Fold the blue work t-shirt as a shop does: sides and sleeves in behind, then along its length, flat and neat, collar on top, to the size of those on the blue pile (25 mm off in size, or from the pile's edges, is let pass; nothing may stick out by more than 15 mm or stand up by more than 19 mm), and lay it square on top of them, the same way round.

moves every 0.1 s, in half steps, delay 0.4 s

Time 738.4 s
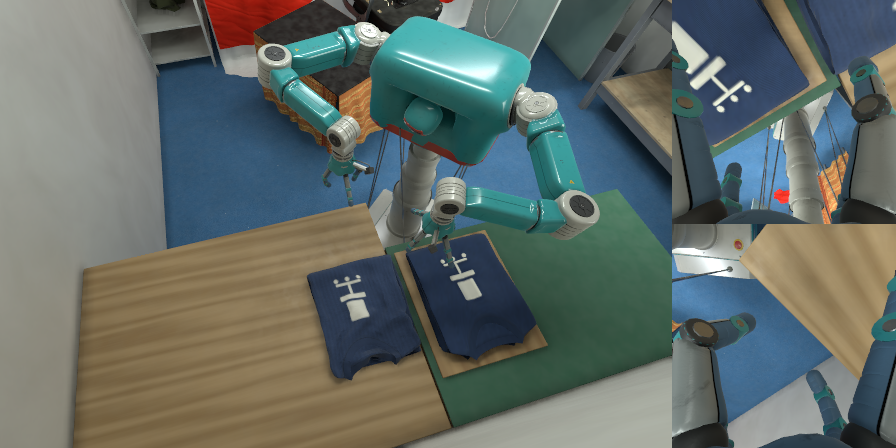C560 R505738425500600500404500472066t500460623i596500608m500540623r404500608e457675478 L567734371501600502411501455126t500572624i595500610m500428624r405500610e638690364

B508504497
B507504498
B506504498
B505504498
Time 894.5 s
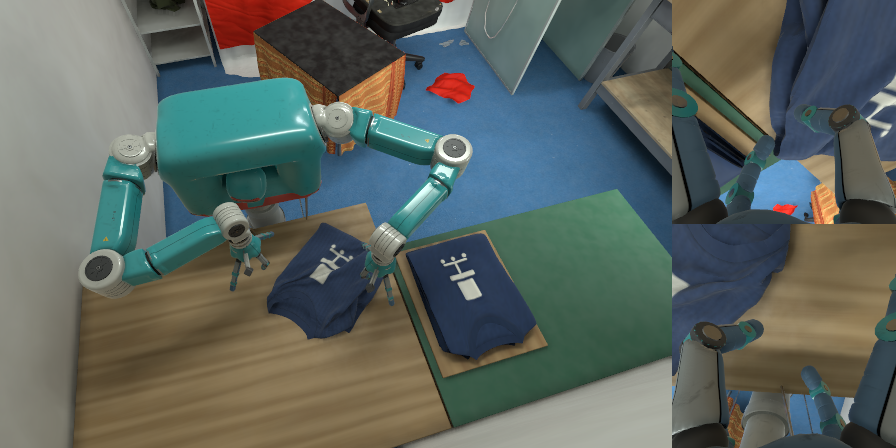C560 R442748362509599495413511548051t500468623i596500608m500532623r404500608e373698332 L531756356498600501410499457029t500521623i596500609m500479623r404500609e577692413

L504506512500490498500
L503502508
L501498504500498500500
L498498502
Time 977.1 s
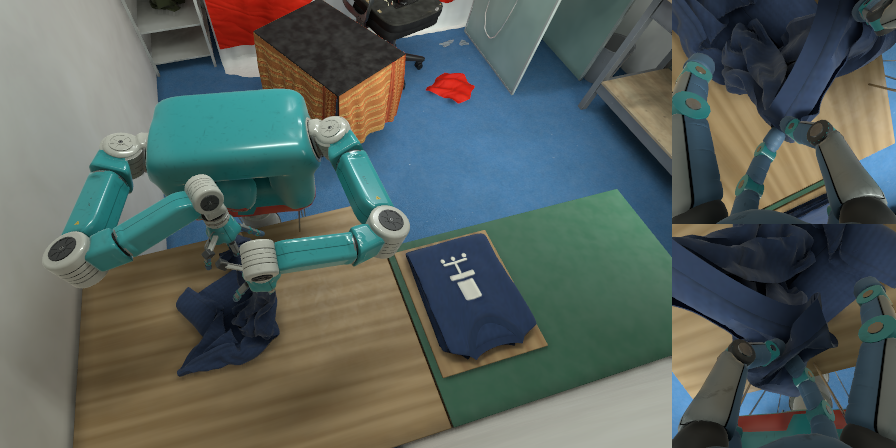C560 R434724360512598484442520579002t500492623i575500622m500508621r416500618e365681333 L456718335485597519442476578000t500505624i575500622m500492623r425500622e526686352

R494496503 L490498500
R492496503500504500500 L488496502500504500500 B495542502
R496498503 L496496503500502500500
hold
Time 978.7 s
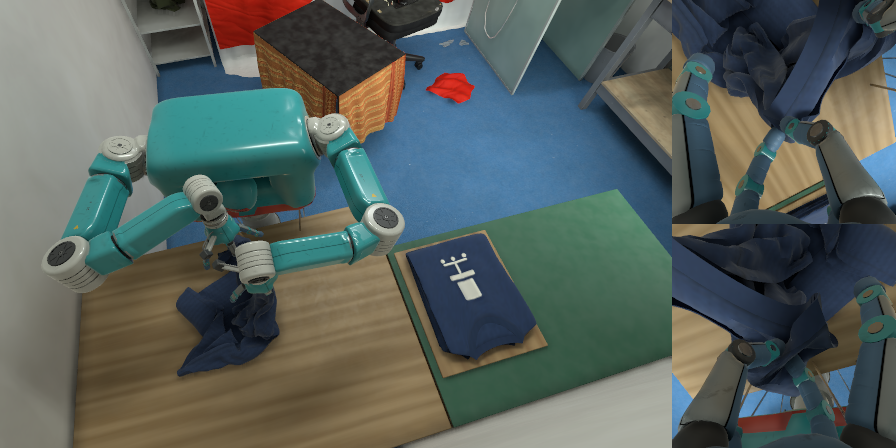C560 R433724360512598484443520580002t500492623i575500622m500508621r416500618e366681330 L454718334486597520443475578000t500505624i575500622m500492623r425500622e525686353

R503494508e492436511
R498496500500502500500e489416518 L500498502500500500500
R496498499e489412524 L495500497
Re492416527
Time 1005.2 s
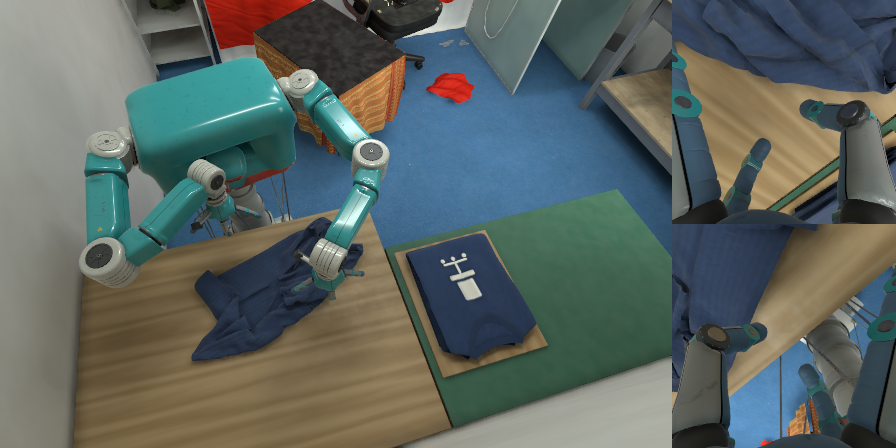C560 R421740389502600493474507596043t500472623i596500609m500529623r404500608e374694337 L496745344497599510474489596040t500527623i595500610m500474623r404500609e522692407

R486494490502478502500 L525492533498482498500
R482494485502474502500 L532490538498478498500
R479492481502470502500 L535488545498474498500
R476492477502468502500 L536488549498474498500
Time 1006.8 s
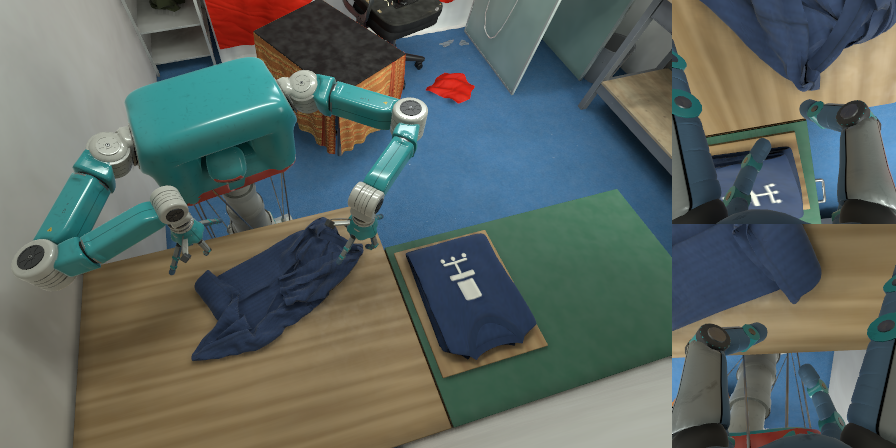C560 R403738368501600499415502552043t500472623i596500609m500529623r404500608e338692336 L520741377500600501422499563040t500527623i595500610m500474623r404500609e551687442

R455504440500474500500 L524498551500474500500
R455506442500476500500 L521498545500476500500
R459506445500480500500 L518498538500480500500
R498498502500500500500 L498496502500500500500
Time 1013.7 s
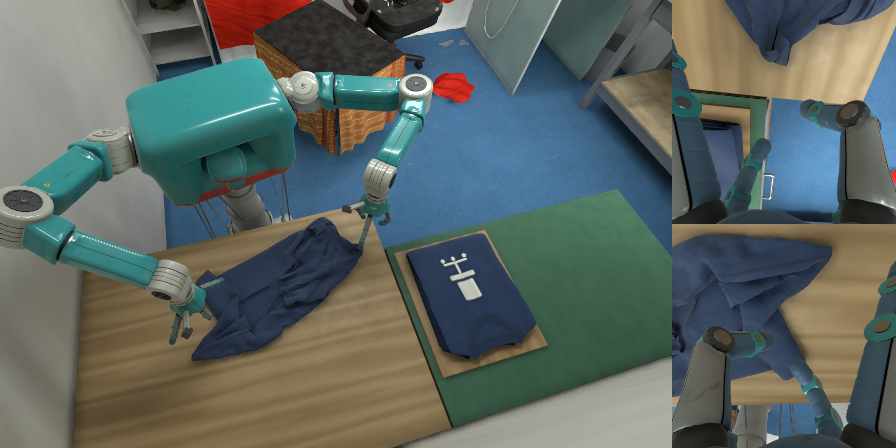C560 R412741324500600500415500553024t500480621i594500611m500518620r406500611e350654343 L528743393500600500408500540040t500527623i595500610m500474623r404500609e556686460

R481516470498520500500 L486520488498520500500
R483518470498520500500 L486520490500522500500
R485520470500520500500 L487520492500522500500
R487520470500520500500 L487520492500522500500
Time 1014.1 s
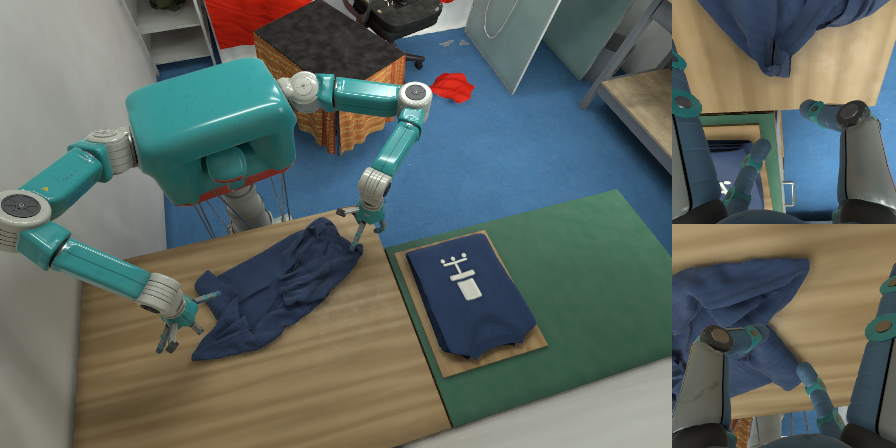C560 R407744317500600500425500566039t500473624i595500610m500526623r405500610e347656342 L526748391500600500416500554040t500527623i595500610m500474623r404500609e555689456

R487524470500520498500 L489520492500522500500
R489526469498520498500 L489520492500520500500
R490530471498520500500 L489520492500520500500
R494532473500518500500 L491520493498520500500
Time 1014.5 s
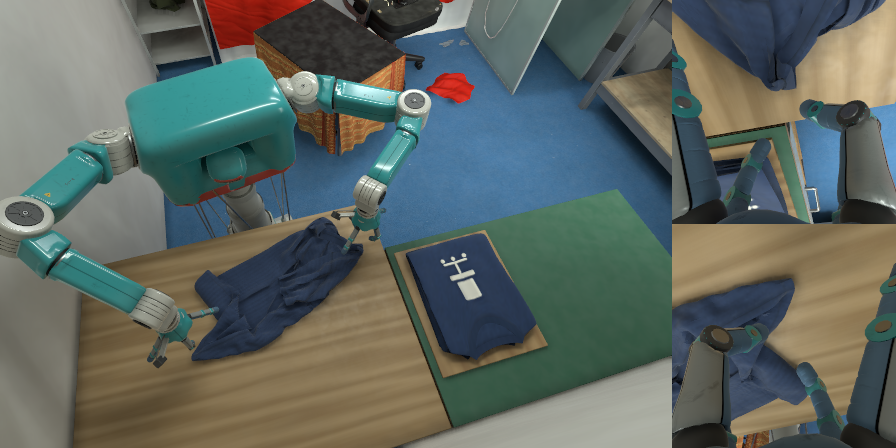C560 R404749310500600500436500577039t500473624i595500610m500526623r405500610e347660340 L523753388500600500426500567040t500527623i595500610m500474623r404500609e555692453

R494528477500514500500 L491516495498516500500
R497522482500512500500 L493510497500512500500
R498514488498508500500 L496506499500508500500
R497508494498504500500 L498504500500504500500
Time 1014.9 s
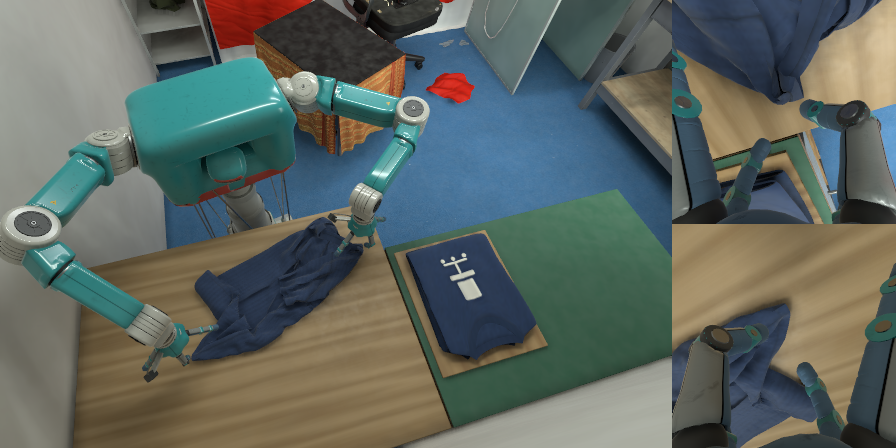C560 R401755303500600500448501586039t500473624i595500610m500526623r405500610e349665338 L520758386500600500438500578040t500527623i595500610m500474623r404500609e554695449

R498500498500502500500 L498500502
hold
hold
R500498502
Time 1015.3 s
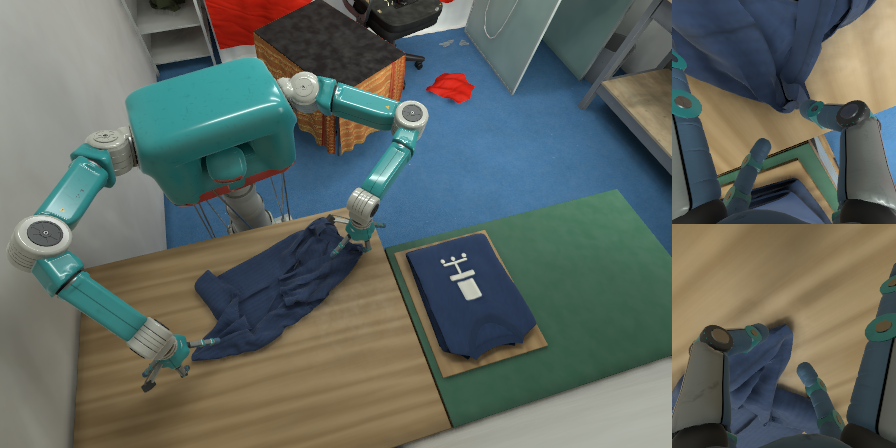C560 R401761299500600500456500590039t500473624i595500610m500526623r405500610e351670337 L519761385500600500446500584040t500527623i595500610m500474623r404500609e553697448

hold
R503498506 L498500502
R506500511 L498504502500502500500
R513506520500498500500e512492502 L497510505500504500500
R518510526 L495516505500504498500
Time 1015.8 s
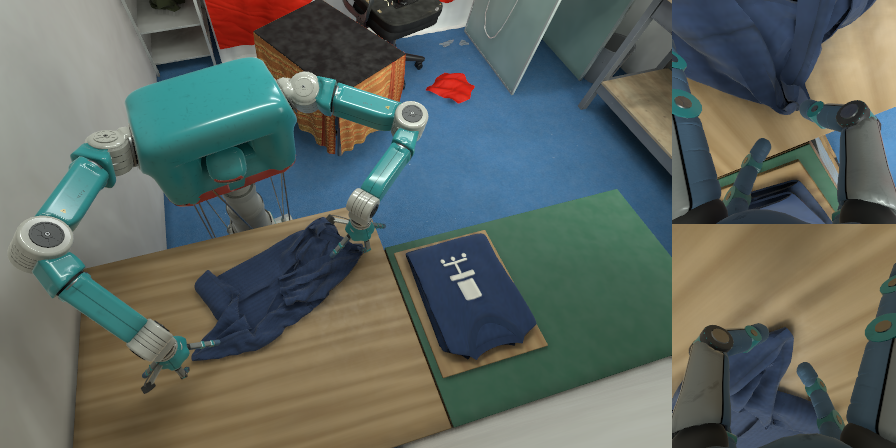C560 R401762298500600500457500590039t500473624i595500610m500526623r405500610e351670337 L519762385500600500446500584040t500527623i595500610m500474623r404500609e553698448

R518514528498498500500 L495520507500504498500
R516518528 L497522507500504500500
R513520522500496500500 L497522505500504500500
R511522517 L498524502500504500500
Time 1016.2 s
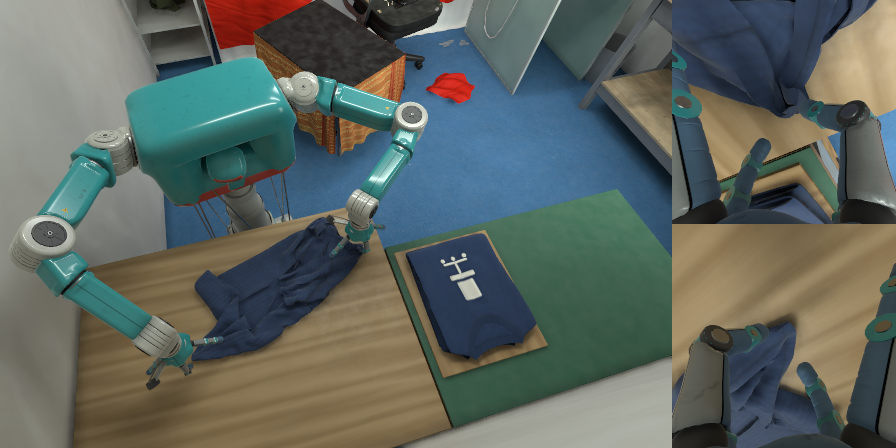C560 R403763301500600500457500590039t500473624i595500610m500526623r405500610e352670337 L518764385500600500448500585040t500527623i595500610m500474623r404500609e553698448

R505526509500498500500 L498524500
R501526506 L498524502
R500526502 L498522502
R500526500 L500518502
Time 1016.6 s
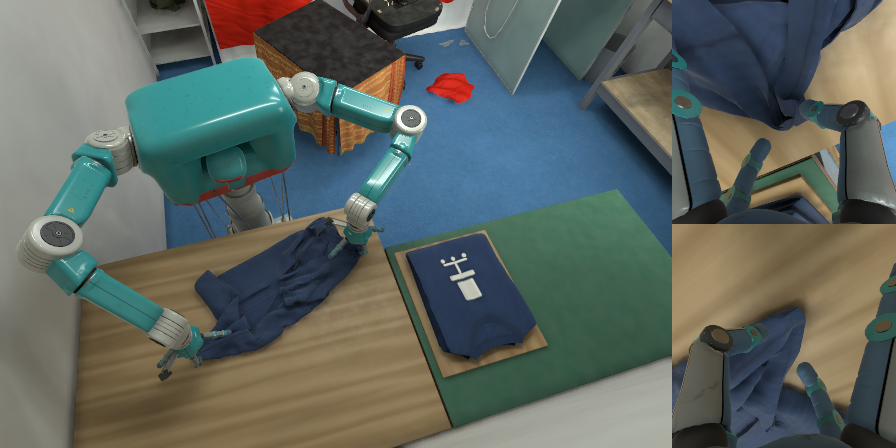C560 R407769307500600500455500589039t500473624i595500610m500526623r405500610e356671336 L518770386500600500451500587040t500527623i595500610m500474623r404500609e552702447

R498520500 L500512500
R498512502 L498506500
L498502502
hold
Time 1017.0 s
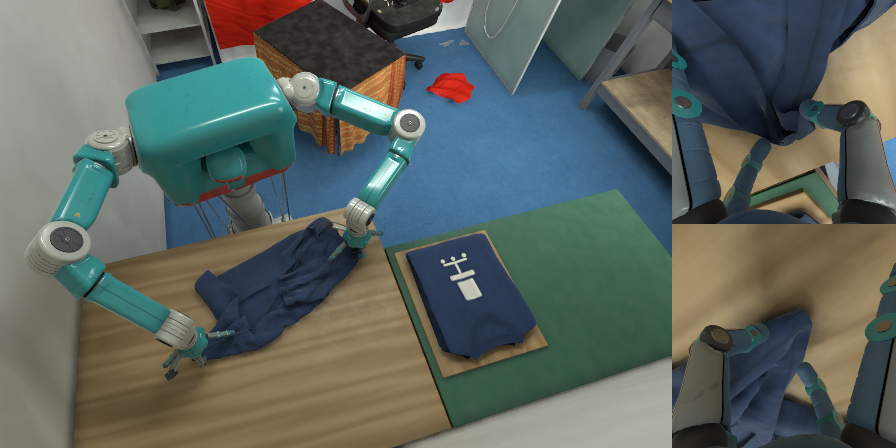C560 R407774307500600500454500589039t500473624i595500610m500526623r405500610e358674336 L518775386500600500451500587040t500527623i595500610m500474623r404500609e552704447

hold
hold
hold
hold
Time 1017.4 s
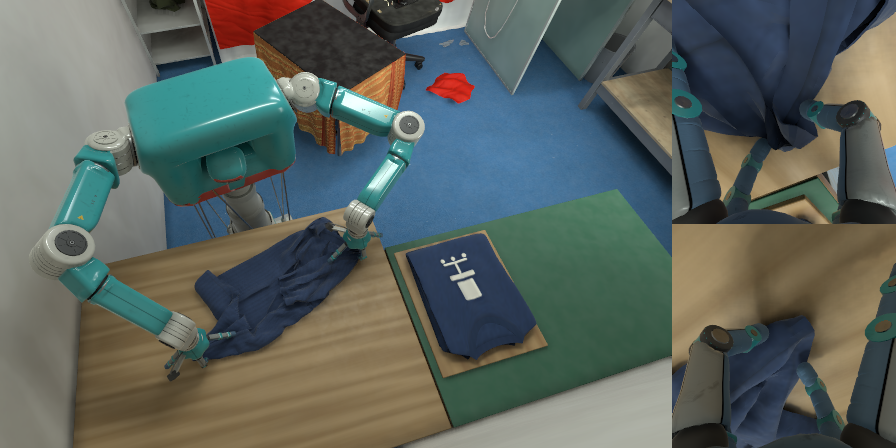C560 R407777307500600500454500589039t500473624i595500610m500526623r405500610e359676335 L518777386500600500451500587040t500527623i595500610m500474623r404500609e552705447

R498498500500498500500
R498502500 L498502502498500500500
R498506502 L498504502
R500506502 L498506502
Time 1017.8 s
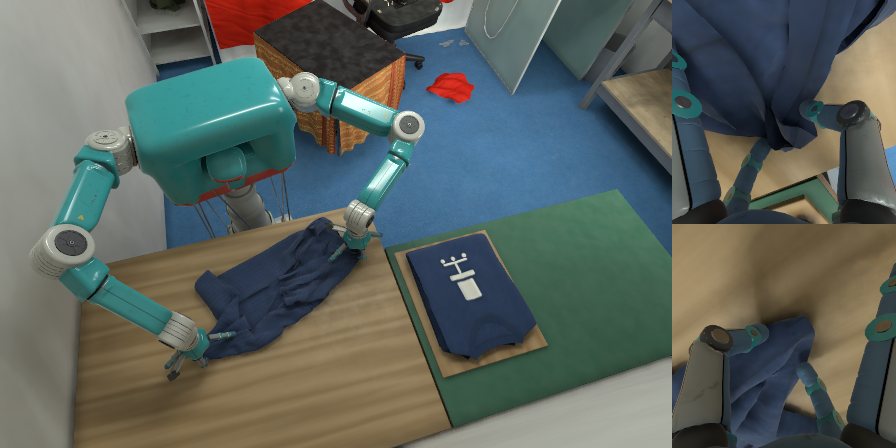C560 R407777307500600500454500589039t500473624i595500610m500526623r405500610e359676335 L518777386500600500451500587040t500527623i595500610m500474623r404500609e552705447

R498504502 L500504500
R498502502 L500502500
R498502502 L498502502
R500502502 L498502502
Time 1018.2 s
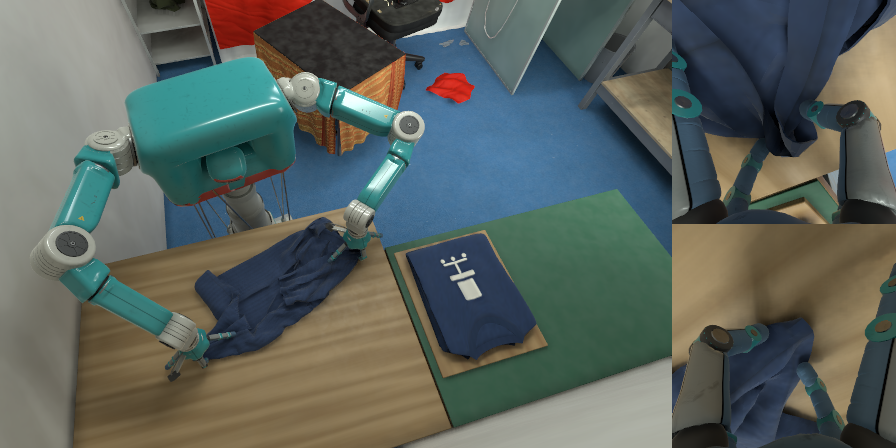C560 R407778307500600500454500589039t500473624i595500610m500526623r405500610e359677335 L518778386500600499451501587040t500527623i595500610m500474623r404500609e552706447

L498502502
R500496500 L500498502m500499500
hold
hold
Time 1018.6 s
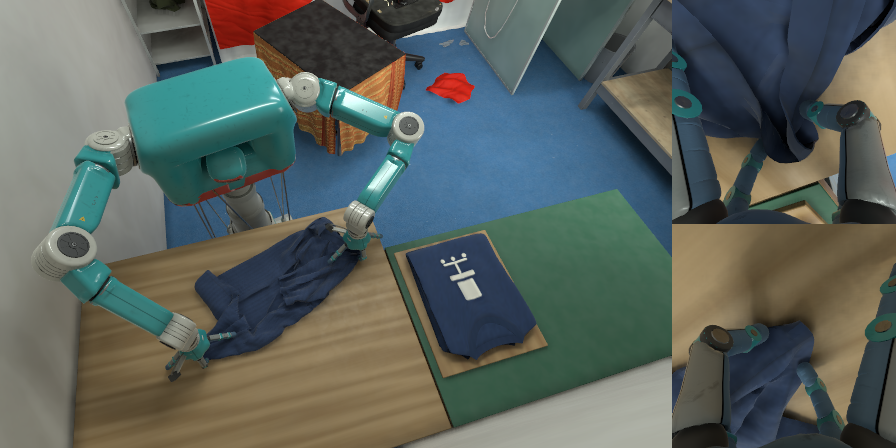C560 R407779307500600500454500589039t500473624i595500610m500526623r405500610e359678335 L518779386500600499451501587039t500527623i595500610m500474623r404500609e552706447

R498498502m500501500
Lt500499501
hold
Rt500506499i501500499m500496500 Lt500495500m500504500
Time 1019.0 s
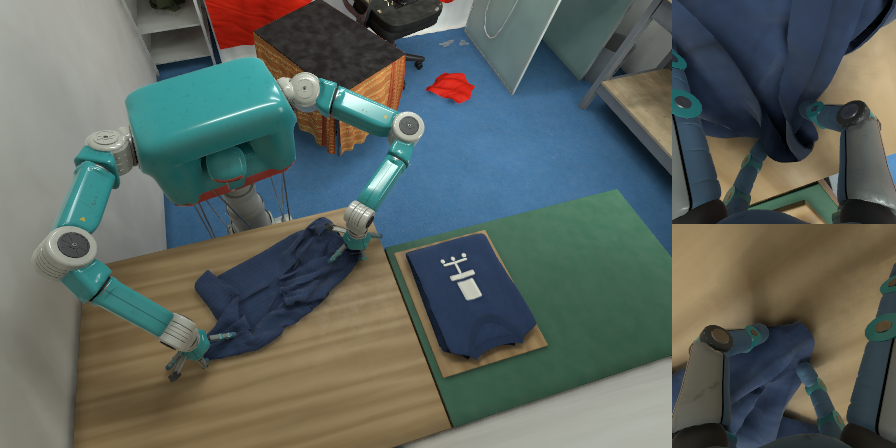C560 R407779307500600500454500589039t500473624i595500610m500526623r405500610e359678335 L518779386500600499451501587039t500527623i595500610m500474623r404500609e552706447

R500500502 Lt500494500
Rt500506499m500496500 L500500500t500494499m500504500
R500500500t500505500m500496500 Lt500494500m500504500
Ri502500498m500496500 Lt500495500m500504500
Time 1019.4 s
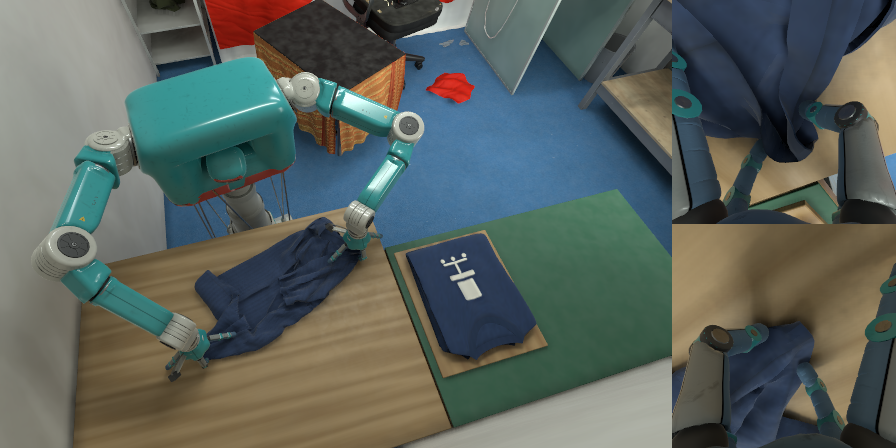C560 R407779307500600500454500589039t500473624i595500610m500526623r405500610e359678335 L518779386500600500451500587039t500526624i595500610m500473623r404500609e552706447

R500502500t500504500m500496500 Lt500495500m500504500
Rt500504500m500496500 L498502502t500495500m500504500
Rt500504500m500497501 Lt500495500m500504500
Rt500504500m500497501 L500500500t500495500m500504500
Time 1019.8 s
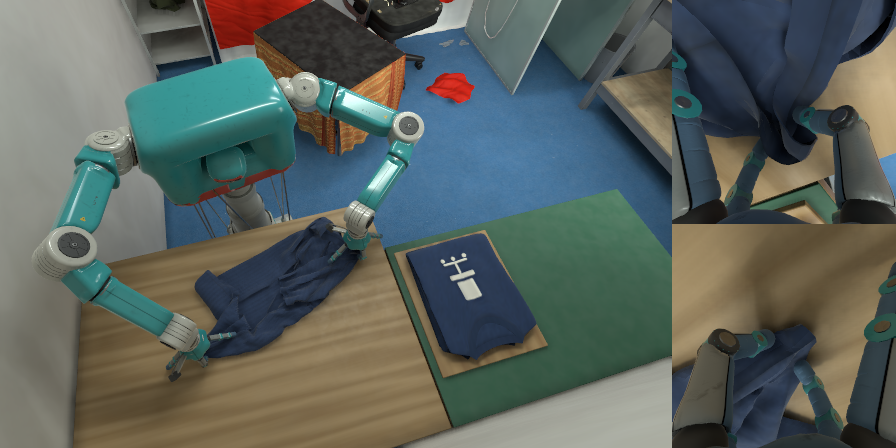C560 R407779307500600500454500589027t500481623i594500610m500521623r405500610e359678335 L518779386500600500451501587027t500519623i595500610m500478623r404500609e552706447

Rt500504500m500497501 L500500500t500495500m500504500
Rt500505500m500497501 Lt500495500m500505500
Rt500505500m500496501 Lt500495500m500505500
Rt500505500m500496501 Lt500494500m500505500
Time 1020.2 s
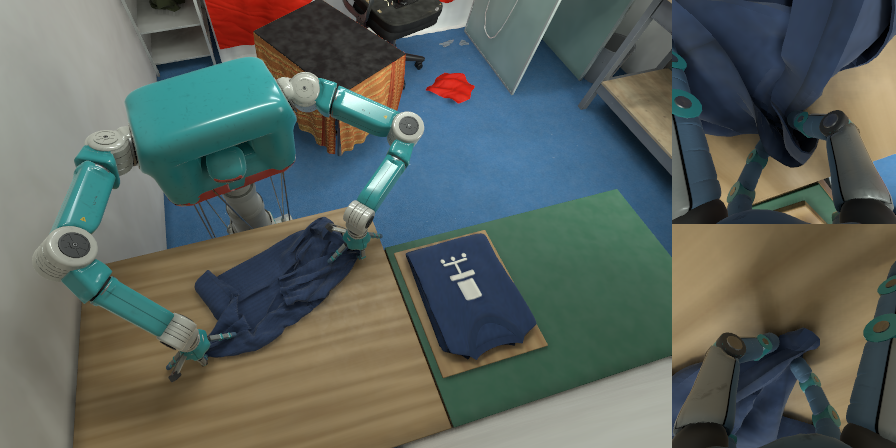C560 R407779307500600500454500589018t500485623i594500611m500517622r405500610e359678335 L518779386500600499451501587018t500513623i595500610m500482623r404500609e552706447

Rt500505500m500496501 Lt500494500m500506500
Rt500505500m500496500 Lt500494499m500506499
Rt500506500m500495500 Lm500507499
Rt500506499m500500499 Lt500488493m500517491r501500500
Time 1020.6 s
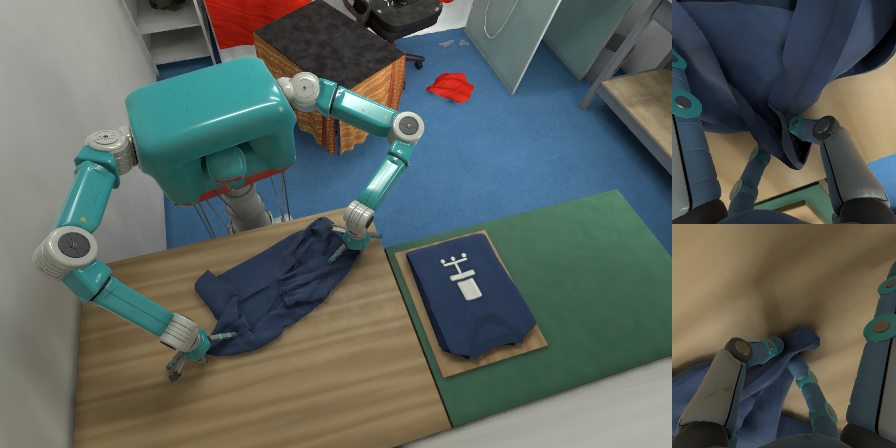C560 R407779307500600500454500589007t500491623i594500611m500512623r405500610e359678335 L518779386500600499451501587008t500507624i595500610m500485624r404500609e552706447

R498502502t500506497m500495497r499500499 L500502502t500476482i498500502m500533475r503500502
Rt500518487i500500499m500476484r501500500 Lt500467470i495500504m500542457r505500504
Rt500528477i498500502m500462468r503500503 Lt500468470i493500505m500542457r505500504
Rt500532470i496500504m500458457r505500504 Li494500505r505500504
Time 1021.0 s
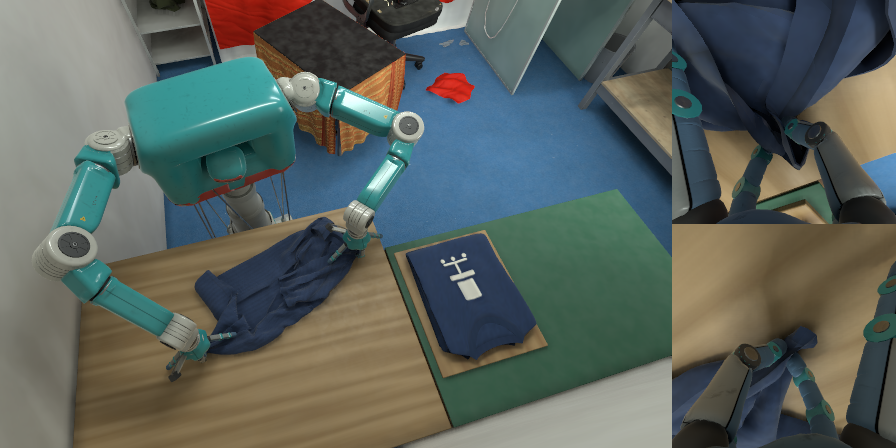C560 R407779307500600500454500589002t500494625i594500611m500510624r405500610e359678335 L518778386500600499451501587004t500505624i595500610m500487625r404500609e552706447

Ri495500504m500458458r505500504 Lt500469471i495500504r505500504
Ri495500504r505500504 Li494500504r506500504
Ri495500503r505500504 Li496500503r506500504
Ri497500502 Lr506500504
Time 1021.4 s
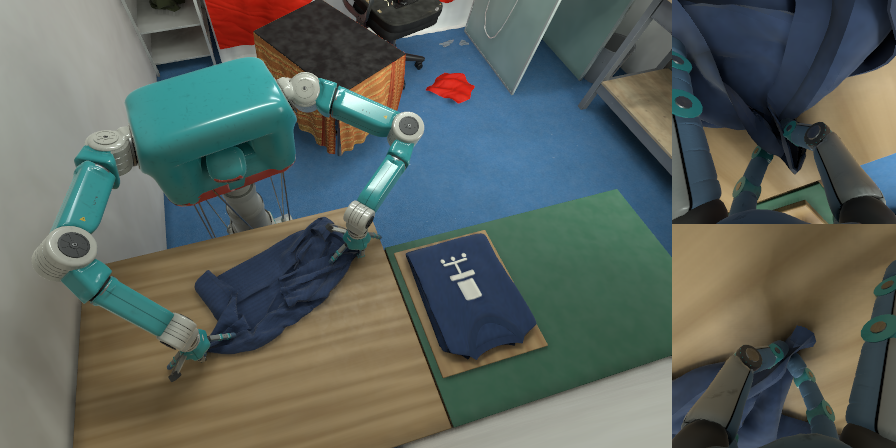C560 R407779307500600500454500589001t500496624i592500613m500510623r408500612e359678335 L518779386500600499451501587001t500502623i590500614m500488623r409500613e552706447

R498502502i498500501 L500502502i498500501r506500503
Ri496500502 Li499500501r505500503
Lr504500502
Ri496500502 Li498500501r504500502
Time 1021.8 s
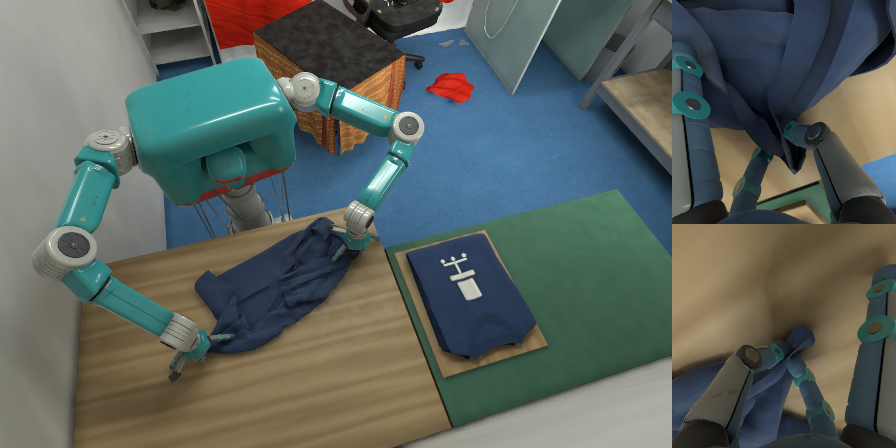C560 R407779307500600500454500589000t500496623i585500617m500510623r413500616e359678335 L518779386500600499451501587001t500502623i585500617m500488623r415500617e552706447

Ri496500502 Li499500501
Ri496500502
Ri496500502 Li499500501r502500501
L498500502i499500500
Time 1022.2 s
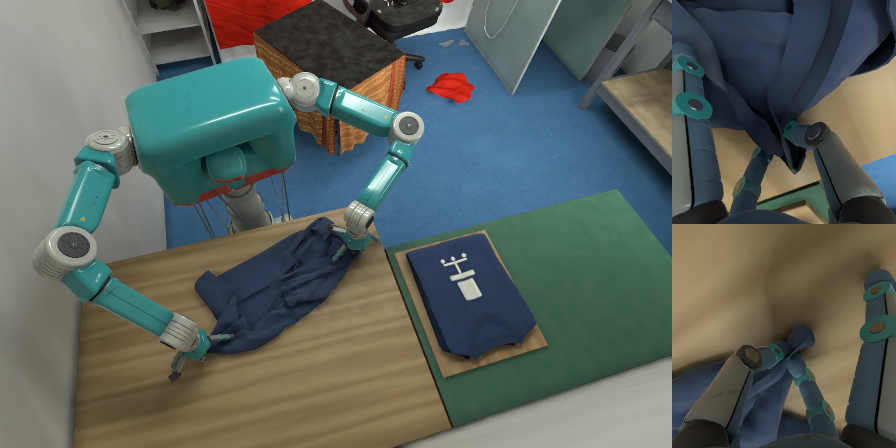C560 R407779307500600500454501589000t500496623i582500619m500510623r414500617e359678335 L518779386500600499451501587001t500502623i585500618m500488623r421500620e552706447

Ri497500501 Li501500500m500541458
hold
L500502502
Li500500499
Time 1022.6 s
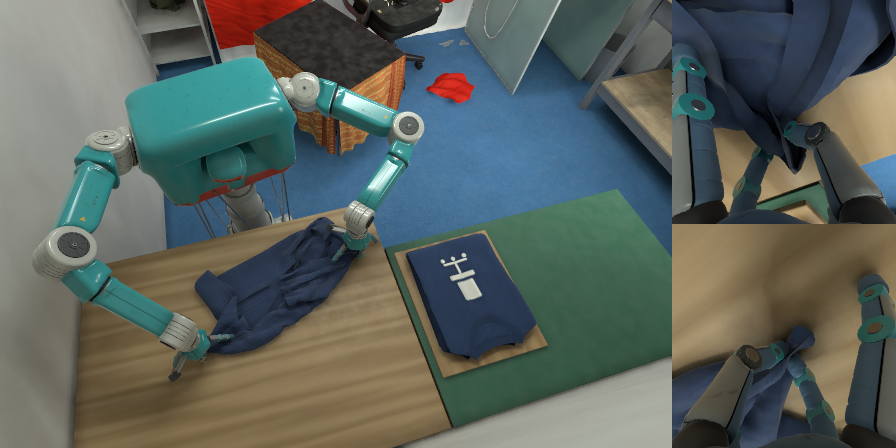C560 R407779307500600500454501589000t500496623i577500621m500510623r414500617e359678335 L518779386500600499451501587000t500502623i584500618m500489623r424500622e552706447

Li498500501
Li496500502
Li494500503
hold
Li495500502
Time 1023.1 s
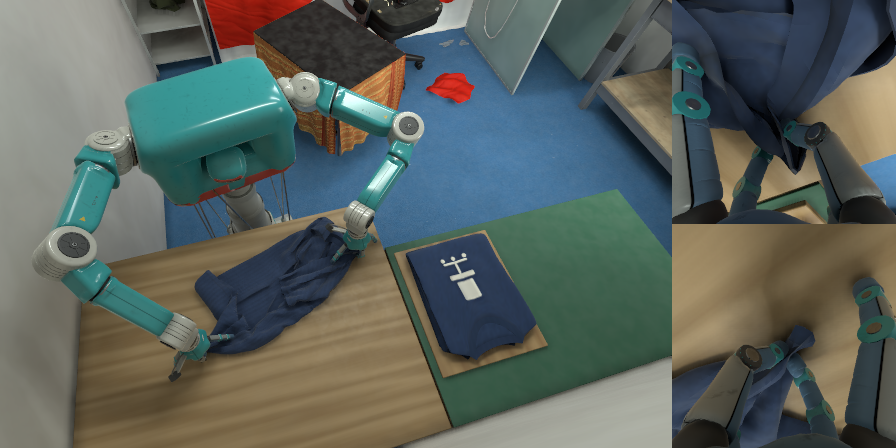C560 R407779307500600500454501589000t500496623i575500622m500510623r414500617e359678335 L518779386500600499451501587000t500502623i584500618m500489623r424500622e552706447

Li496500502
Li496500502
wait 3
R498498500 L500496502
R498492500 L500490500
R500480502 L502478498
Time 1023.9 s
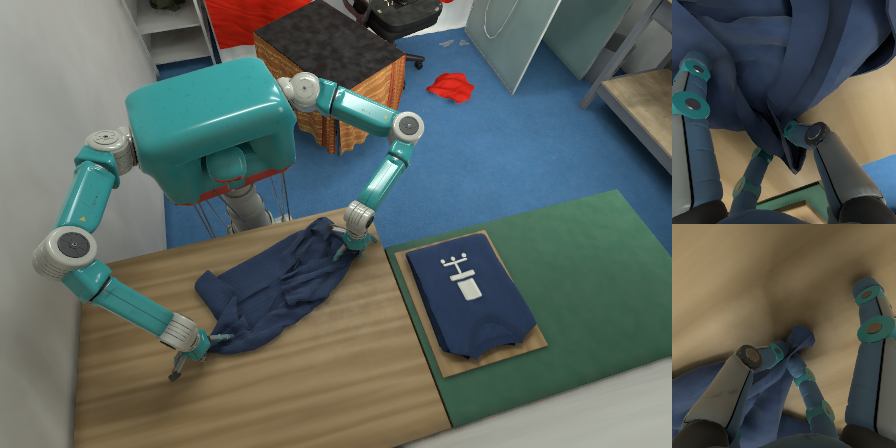C560 R407779307500600500454501589000t500496623i575500622m500510623r414500617e359678335 L518779386500600499451501587000t500502623i577500621m500489623r425500622e552706447

R500466502502500500500 L503466495
R498456500 L505458493502500502500
R496450501 L505452491
R496448501498502500500 L507450491498502498500
R494448501494502499500 L509450493493502497500
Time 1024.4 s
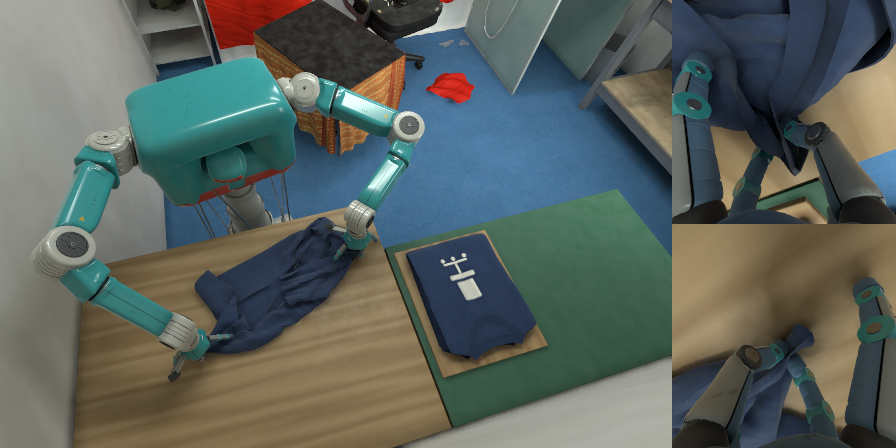C560 R407778307500600500453500589000t500496624i575500622m500510623r414500617e358677335 L518777385500600500451500587000t500502623i576500622m500489623r425500622e552705447

R493450505491500497500 L509448493491502495500
R489450506491502495500 L509450491491502495500
R487450506491502495500 L508450489491502495500
R487450508491500495500 L511450490491502495500
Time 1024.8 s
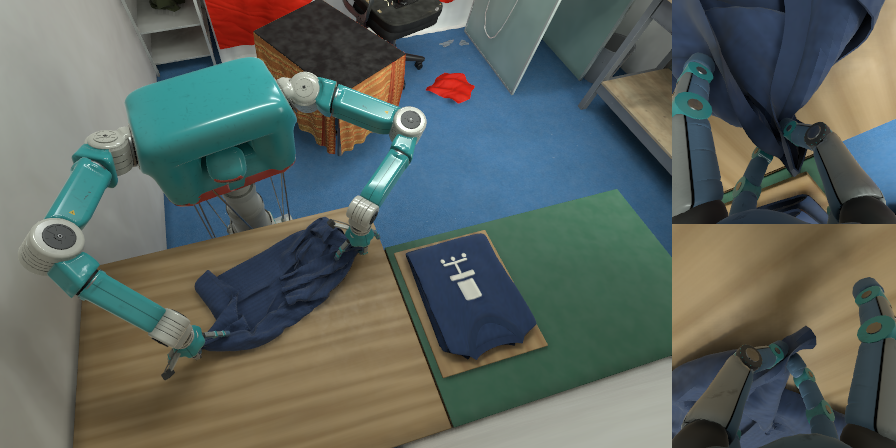C560 R406768307500600500454500589000t500496624i575500622m500510623r415500617e355671336 L519767383500600500451500587000t500502623i575500622m500489623r425500622e552701447

R487450508491500495500e459478512 L511450490491502495500
R485450508493502495500 L511452490491502497500
R483456509493502497500 L509458491493502497500
R487464508493500497500 L509466495495500497500
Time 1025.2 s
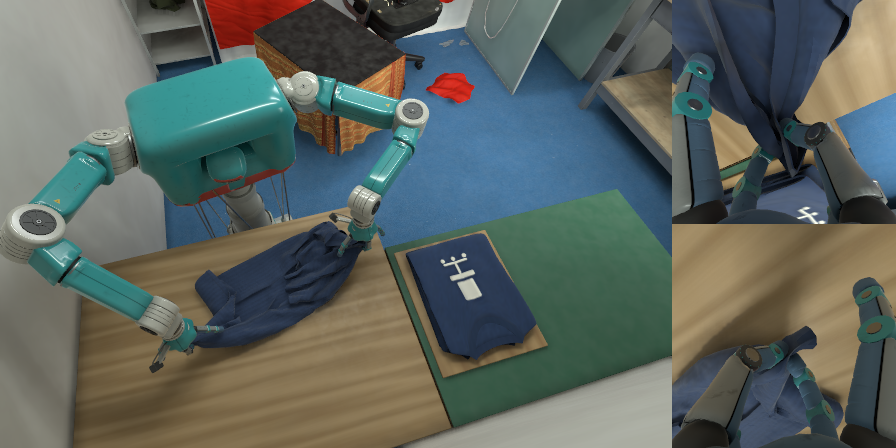C560 R404757307503600493455507589000t500496624i575500622m500510623r415500617e350662339 L521757381503600493453507588000t500502623i575500622m500489623r425500622e553695448

R491476505 L508474497496500499500
R492486503 L504482497496500499500
R496492503498500500500
L500496500
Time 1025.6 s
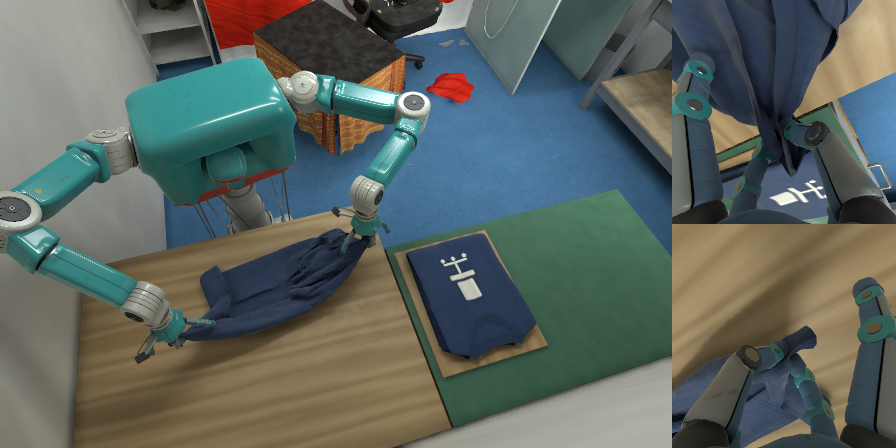C560 R401746309506599486456515588000t500496624i575500622m500510623r415500617e340655343 L524746378506599487455514588000t500502623i575500622m500489623r425500622e554690450

R500496502
hold
hold
hold
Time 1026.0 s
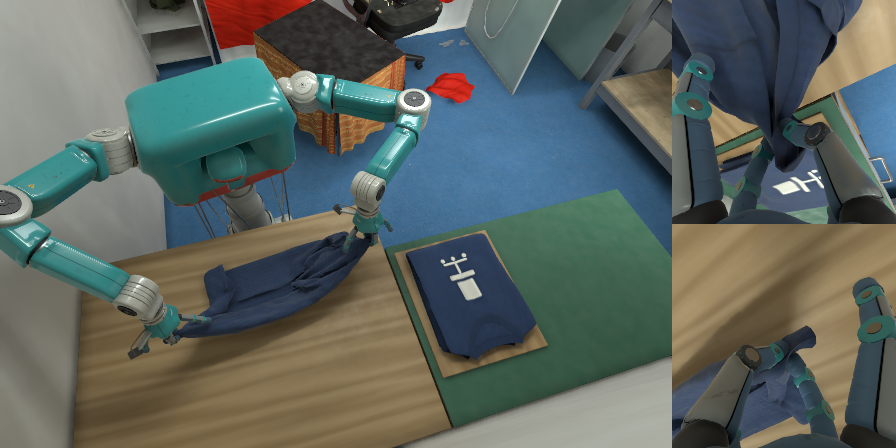C560 R400744309507599485456517588000t500496624i575500622m500510623r415500617e339654344 L525743378507599485455517588000t500502623i575500622m500489623r425500622e554689450

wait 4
R498496502 L500496502
R500492500 L500494500
R500488498500502498500 L502488498
R502484498498502498500 L503484495498502498500
R502480498496500499500 L505482493
R501476496 L507478491496500499500
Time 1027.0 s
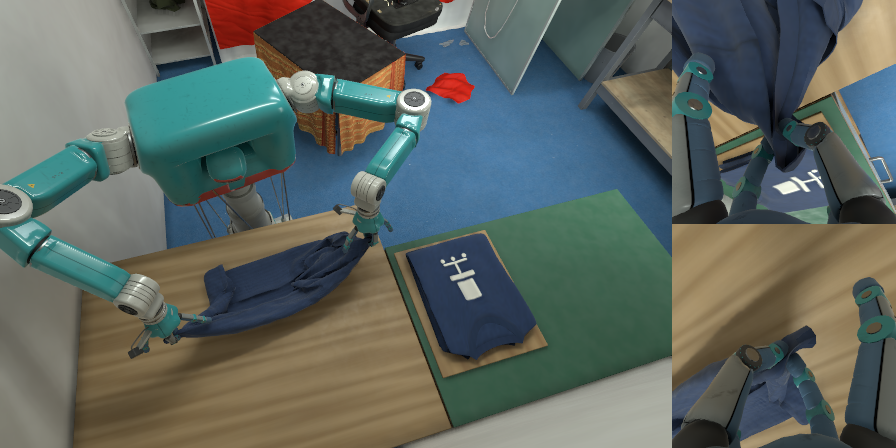C560 R400743309507599485456517588000t500496624i575500622m500510623r415500617e339654344 L525743377507599485455517588000t500502623i575500622m500489623r425500622e554689450

R501472494496500499500 L508474489496500499500
R503468493495502497500 L510470486495500497500
R505464493495502497500 L510464484493502497500
R504458489493500497500 L512462484493502497500
